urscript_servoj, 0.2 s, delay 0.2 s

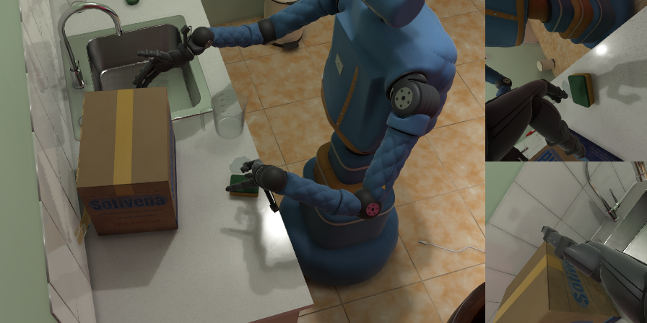R joints 50 16 -25 84 28 -50 106, 726 -126 270, 53 83 -16, 76 -56 -33, 23, tips 101 67 68, 29 106 123, 6 107 125, -18 107 121. L joints 35 31 -19 98 -104 88 47, 539 196 112, 71 -37 -59, 66 63 40, 95, tips 17 9 123, 29 -102 125, 6 -103 125, -13 -40 67. Torso joints 452. Camera 789 1107 1601, -16 -54 -83, -96 28 0
servoj([0.8659, 0.2825, -0.4359, 1.4578, 0.4810, -0.8695, 1.8464]) # right
rq_move(194) # right
set_thumb([0.101, 0.067, 0.068]) # right
set_index([0.029, 0.106, 0.123]) # right
set_middle([0.006, 0.107, 0.125]) # right
set_ring([-0.018, 0.107, 0.121]) # right
servoj([0.6090, 0.5466, -0.3256, 1.7050, -1.8215, 1.5292, 0.8279]) # left
rq_move(2) # left
set_thumb([0.017, 0.009, 0.123]) # left
set_index([0.029, -0.102, 0.125]) # left
set_middle([0.006, -0.103, 0.125]) # left
set_ring([-0.013, -0.040, 0.067]) # left
set_torso([0.452])

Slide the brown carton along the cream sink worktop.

servoj([0.9003, 0.2311, -0.4580, 1.2991, 0.5018, -0.8089, 1.7941]) # right
servoj([0.7081, 0.5701, -0.3907, 1.6525, -1.8578, 1.5437, 0.5697]) # left
set_index([0.028, -0.102, 0.125]) # left
set_middle([0.006, -0.104, 0.125]) # left
set_ring([-0.013, -0.040, 0.066]) # left
